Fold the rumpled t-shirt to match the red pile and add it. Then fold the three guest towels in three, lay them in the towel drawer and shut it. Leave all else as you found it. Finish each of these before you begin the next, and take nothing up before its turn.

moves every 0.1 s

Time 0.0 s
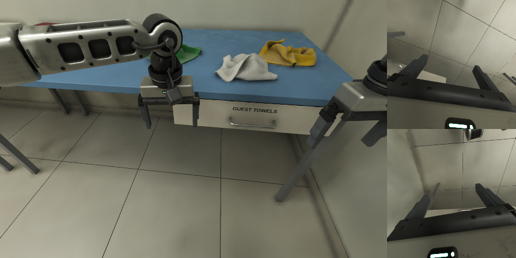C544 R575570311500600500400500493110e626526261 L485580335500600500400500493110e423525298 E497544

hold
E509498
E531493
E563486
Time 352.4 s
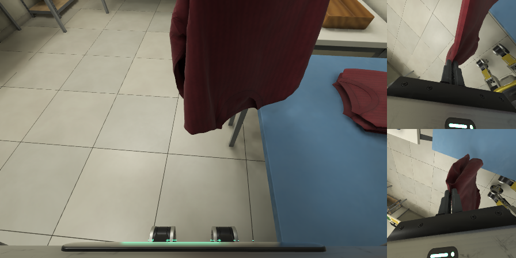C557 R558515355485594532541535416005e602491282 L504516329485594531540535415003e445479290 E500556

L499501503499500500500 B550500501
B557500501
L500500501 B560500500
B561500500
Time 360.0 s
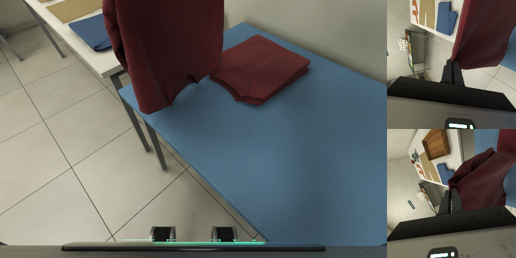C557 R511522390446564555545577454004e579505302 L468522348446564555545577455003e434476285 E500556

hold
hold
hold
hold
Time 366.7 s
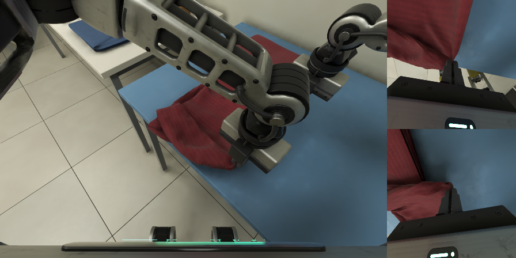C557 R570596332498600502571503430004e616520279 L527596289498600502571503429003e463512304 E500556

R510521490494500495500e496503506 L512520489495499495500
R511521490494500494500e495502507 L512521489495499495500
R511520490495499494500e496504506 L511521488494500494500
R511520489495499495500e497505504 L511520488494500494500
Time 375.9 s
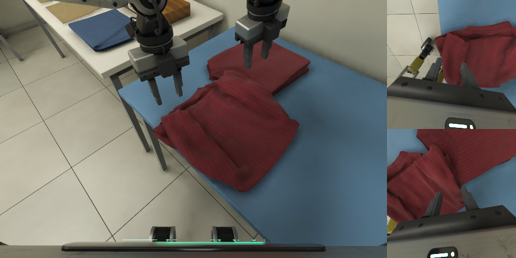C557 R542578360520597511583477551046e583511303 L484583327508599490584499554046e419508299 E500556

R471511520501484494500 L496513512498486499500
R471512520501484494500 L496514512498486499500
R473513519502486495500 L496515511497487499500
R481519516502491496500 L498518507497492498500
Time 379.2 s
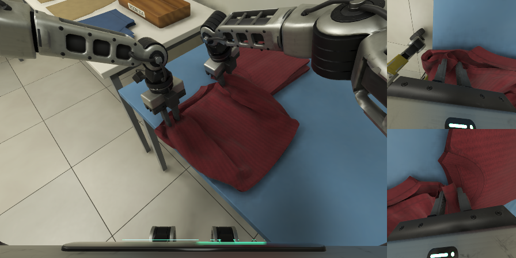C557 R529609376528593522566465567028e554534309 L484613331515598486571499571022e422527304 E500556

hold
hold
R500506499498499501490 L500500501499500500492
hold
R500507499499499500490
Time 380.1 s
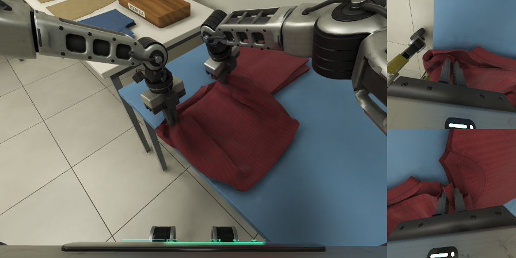C557 R529608376528594522566465567015e554534309 L484613331515598485571500571008e422527304 E500556

hold
R501508499499500500493 L501501501500500500497
hold
R502508500499499500497
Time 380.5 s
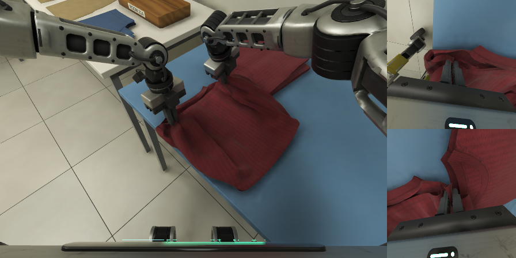C557 R529609375528594521566465567006e554534309 L484613331515598485571500571005e422527304 E500556

L500501500
R502506500499500500500
L500501501500500500490
hold
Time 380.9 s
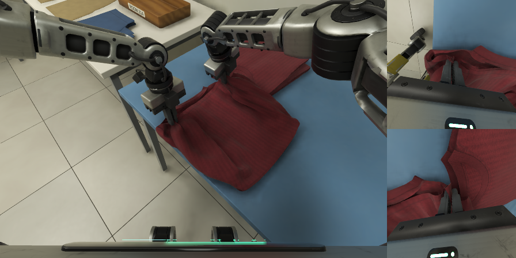C557 R529609375528594521565465567006e554534309 L484613331515598485571500571004e422527304 E500556

hold
hold
hold
hold
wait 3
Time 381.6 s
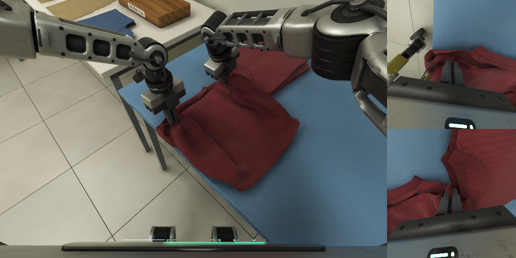C557 R529609376528594521565465567006e554534309 L484613331515598485571500571004e422527304 E500556

R501505499
L501501501
hold
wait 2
R502496499 L500491500
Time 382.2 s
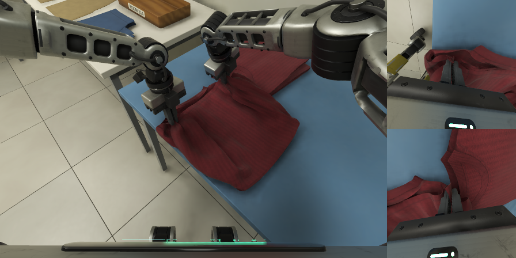C557 R529609375528594521565465567006e554534309 L484613331515598485571500571004e422527304 E500556

R503486498500500500500 L501481499501500501500
R504479499 L502476498
R503477499501500499500 L502477497501500501500
R503478499501500499500 L501477497
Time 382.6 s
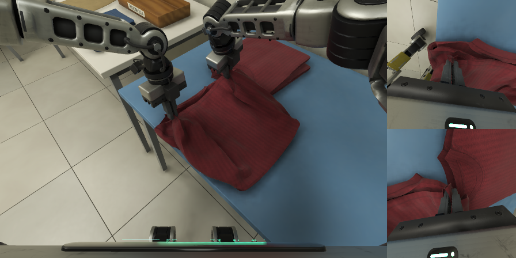C557 R530601375528593522565465567005e558528309 L485604330514598487571499571004e421521303 E500556

R503479499501500499500 L501477497500500501500
R503479499501500500500 L502477497
R502480499501500500500e506483498 L502479498501500501500
R501488499 L501487499
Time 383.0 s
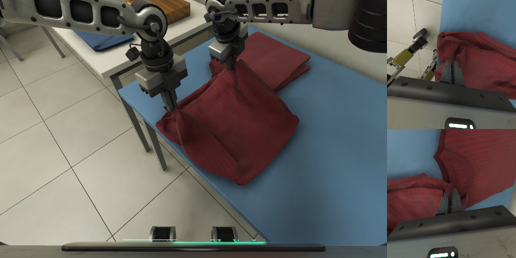C557 R531592374528593524565463566005e561522309 L485594329512598488571500571004e420515301 E500556

hold
hold
R500500500
hold
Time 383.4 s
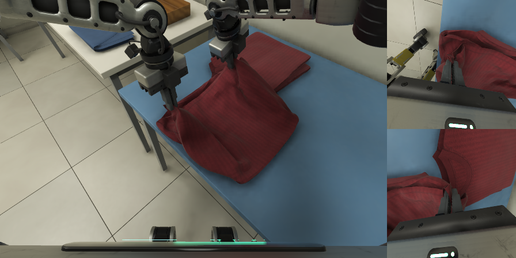C557 R531591374529593524565463566005e561521309 L485593329512599488571500571004e420514301 E500556

hold
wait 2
R501498500501500499500 L501498499
R507489497 L504488495
R512479495502500498500 L507478491500500499500
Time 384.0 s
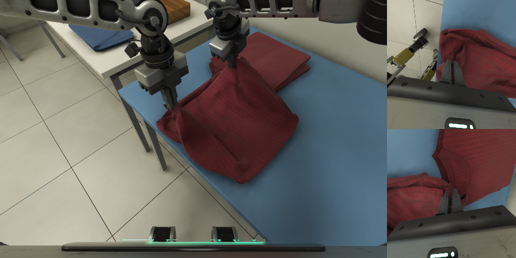C557 R533589373529592524565462566005e563519308 L486590328512599488571500570004e420513301 E500556

R514474493502500497500 L509473489500500498500e499483495
R514474493501500497500 L509473489
R515475494501500497500 L509473488500500499500
R515475494502500497500 L510473488500500498500
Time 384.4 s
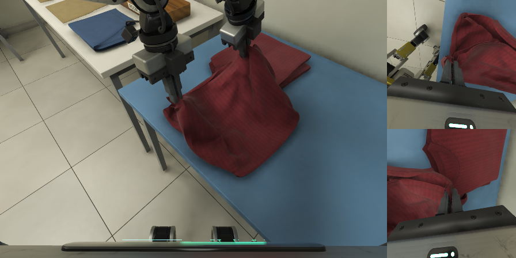C557 R539577371533590527563457565005e570511306 L490578323514598489571498570004e419505299 E500556

R514474493502500497500 L510473489
R514474493501500498500 L510474488
R515478490502500499500 L512478487501499500500
R516482486502500500500 L514482485502499500500
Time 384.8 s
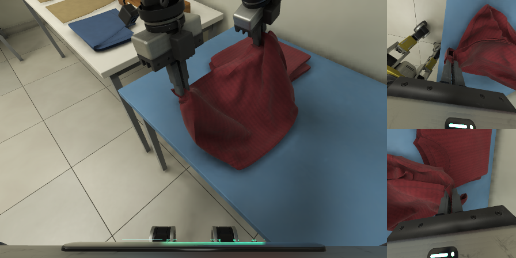C557 R545567367535588530562453563005e578504302 L495567317516598490570496571004e421499297 E500556

R517483485502500501500 L516483484503500501500
R516483485502500501500 L516483484503500501500
R516483485502500500500 L516483484502500501500
R517483485502500500500 L516483485502500501500
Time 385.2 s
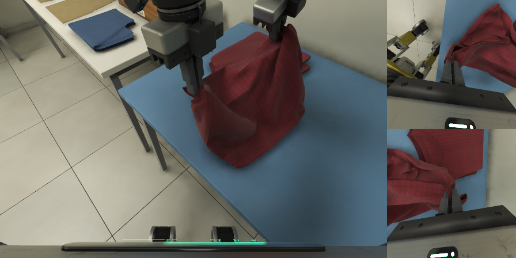C557 R553559361534588534562452562005e588499296 L502559310514599494570494571004e426493295 E500556

R518486484502500501500 L517486484503500501500
R518489483503500502500 L518489482504500502500
R518489483503500502500 L518489482504500502500
R518489483502500502500e522495479 L518489482504500502500
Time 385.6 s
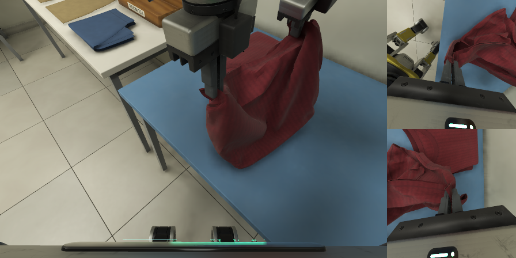C557 R561553353532587538563451560005e600497288 L510553303511599499570492571004e433486294 E500556

R519489483502500502500 L518490482504500502500
R517490484503500501500 L517490484504500502500
R511494490 L510494490
R503498497500501500500
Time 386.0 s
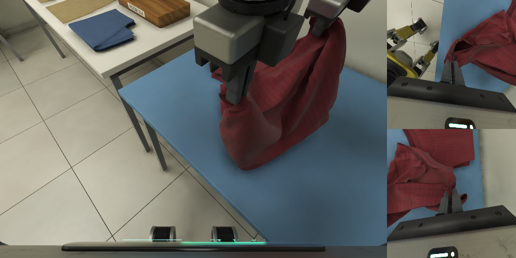C557 R568550347530586541564450558005e608497280 L517550297508600505571491570004e441481291 E500556

R499500500
hold
hold
hold
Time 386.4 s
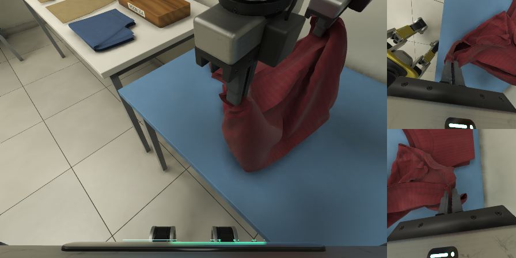C557 R568550347530587540565451558005e608497280 L517550296509600504571491570004e441481291 E500556

L500499500
hold
hold
L500499500
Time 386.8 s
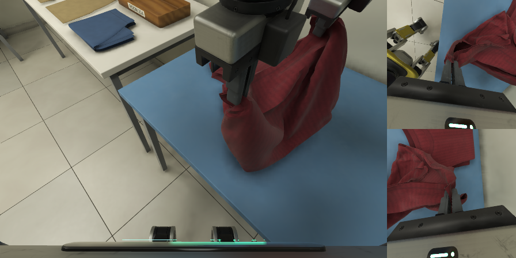C557 R568550347530587540565451558005e608497280 L517550296509600504571491570004e441481291 E500556

hold
hold
hold
hold
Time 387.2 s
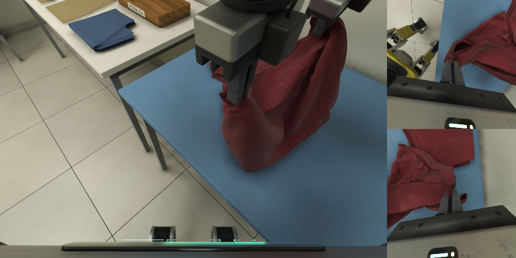C557 R568550347530587540565451558005e608497280 L517549296509600504571491570004e441481291 E500556

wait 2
R501500500 B500500501
R502500499 L501500500 B500500503
R502500499 L501500499 B500500505
R503499498500501500500 L502500499500501500500 B500500507
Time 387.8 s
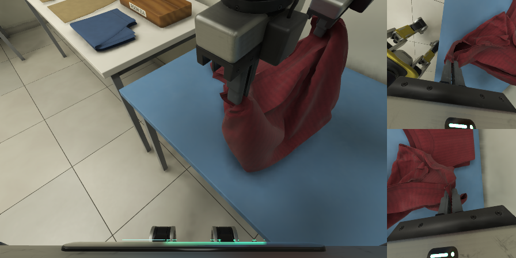C557 R568550347530587540565451558005e608497280 L517549296509600504571491570004e442481291 E500556

R505499497 L503500499 B500500510
R507500496500502500500 L504500499500502500500 B500500512
R508500496 L505500499 B500500514
R510500495500502499500 L506500499500502500500 B500500516
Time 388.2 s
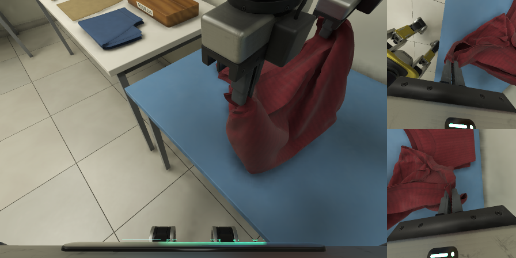C557 R571550345530587540566451556005e610498278 L519549296509600504572491568004e443482291 E500556

R511500493500503499500 L507500498500503500500 B500500518
R512500491500503500500 L507500497500503500500 B500500520
R514499491500504500500 L508500497500503500500 B500500521
R516499490500504500500 L510500497500504500500 B500500521
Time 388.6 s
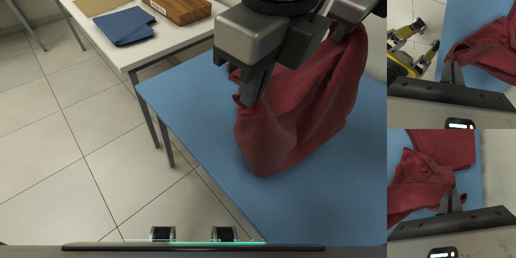C557 R577549342533586538569451553005e614499274 L522549295509600504575491565004e446482292 E500556

R517500489500504500500 L511500497500504500500 B500500522
R517500488500504500500 L511500496500504500500 B500500523
R517500488500504499500 L510500496500504500500 B500500523
R517500487500505499500 L511500496500504499500 B500500522
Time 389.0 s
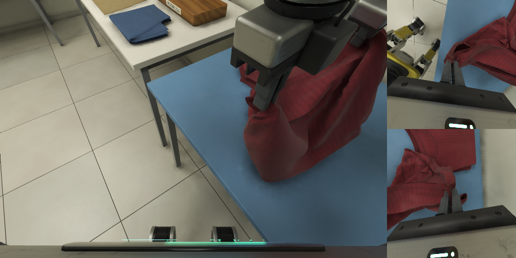C557 R585550337535586536572450549005e619502268 L527549294508600503580491560004e451483292 E500556

R517500486500505500500 L511500496500504499500 B500500522
R517500486500504500500 L511500496501505500500 B500500521
R516500487499504500500 L510499496501504500500 B500500520
R515499487500504500500 L510499495500504500500 B500500519
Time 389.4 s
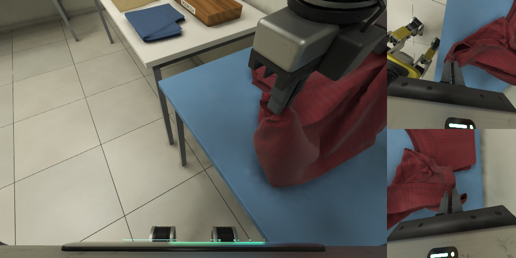C557 R592550331537587534575451544005e623506262 L532549292509600503583491554004e456483292 E500556

R514500487500504500500 L509500495500504500500 B500500517
R513500488500504499500e506504487 L509500496500503500500 B500500515
R513500489500504499500 L508500496500503500500 B500500513
R511499490500503500500 L507500496500503500500 B500500511
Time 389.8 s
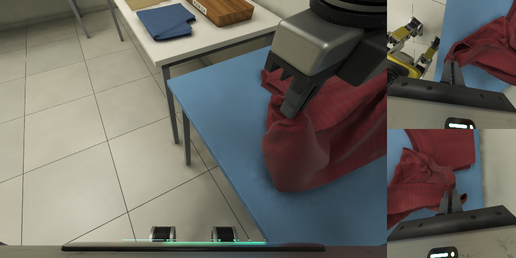C557 R598550326540586532577450539005e626509256 L536549290509600502586491550004e460484292 E500556

R509500491499502500500 L506500497500503500500 B500500509
R507500492500502500500 L505500497 B500500507
R506499494500502500500 L504500497500502499500
R505499495 L503500498 B500500501
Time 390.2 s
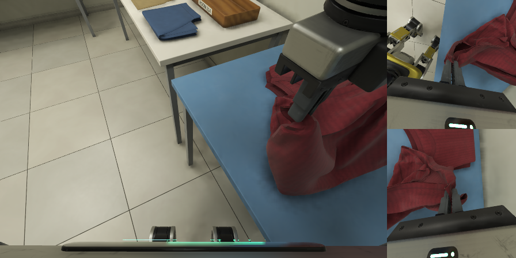C557 R602550322540586530579451536005e628513253 L538549289510600502588491546004e462484291 E500556

R504500497500501500500 L503500500500501500500
B498500500
R502500501 L501500502 B496500500
R501499503 L500500504 B495500500
